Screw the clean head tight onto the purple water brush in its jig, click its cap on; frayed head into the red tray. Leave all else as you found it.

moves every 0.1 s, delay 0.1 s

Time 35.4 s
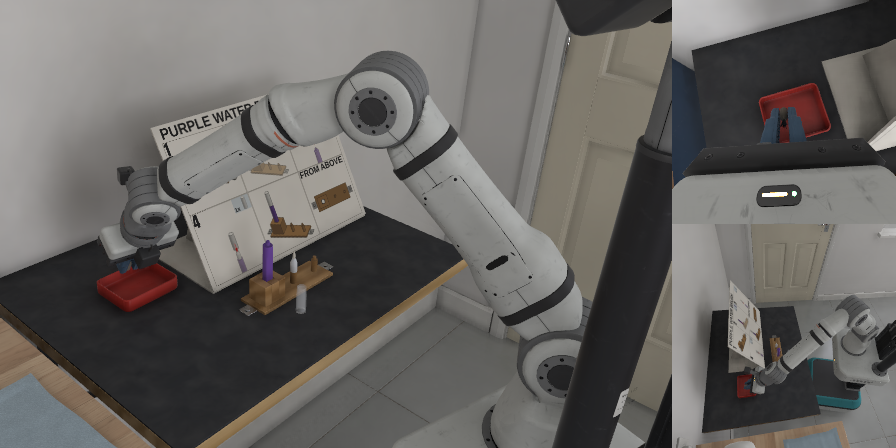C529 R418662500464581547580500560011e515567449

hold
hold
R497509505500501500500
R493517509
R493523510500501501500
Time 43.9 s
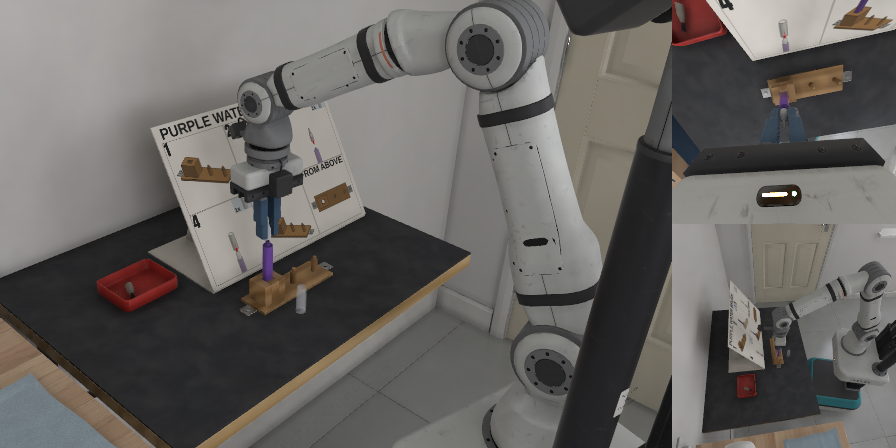C529 R477644500500600500575500566011e547549451

R501507500
R500506500
hold
hold
hold
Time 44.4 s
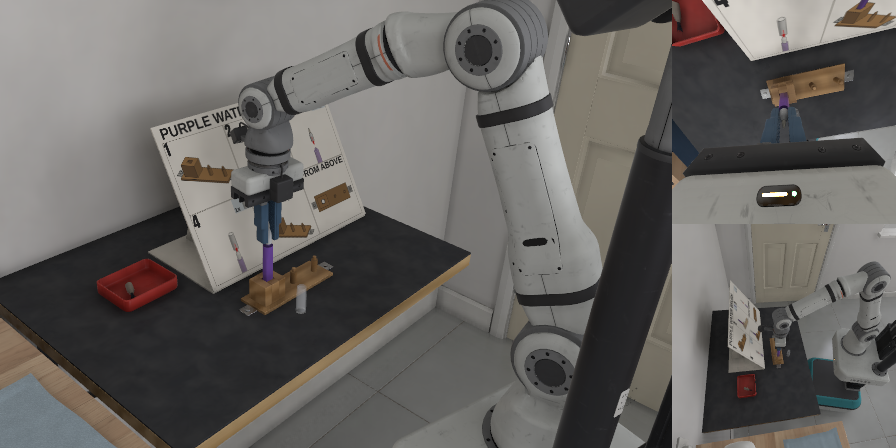C529 R477646500500600500575500566011e547549452

R500502500500524500500
R500502500500547500500
R500502500500560500500
R500502500500560500500
R500502500500561500500
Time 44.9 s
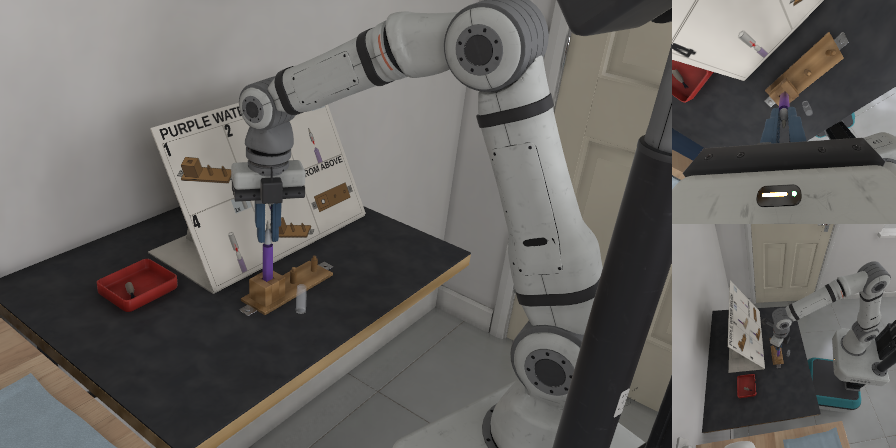C529 R477646500500600500599500511011e547549452

R500502500500561499500
R500502500500561499500
R500502500500561500500
R500502500500561500500
R500502500500561500500
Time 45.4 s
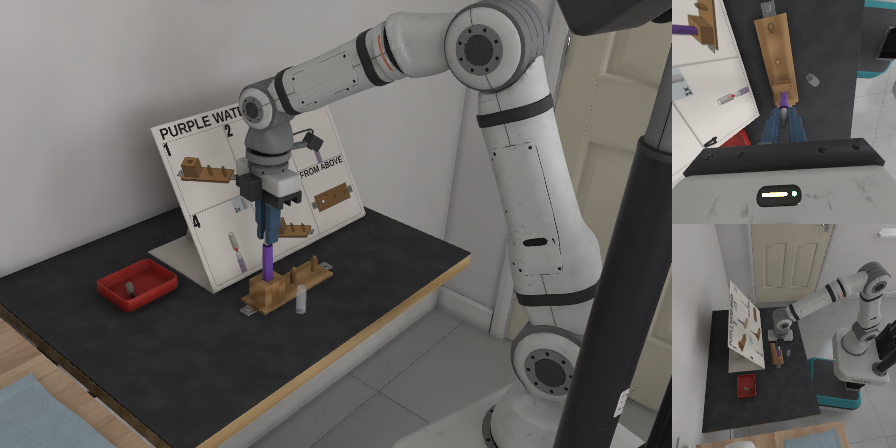C529 R477646500500600500559500419011e547549451

R500502500499561500500
R500502499499561500500
R500502500499561500500
R500502500500561499500
R500502500500561500500
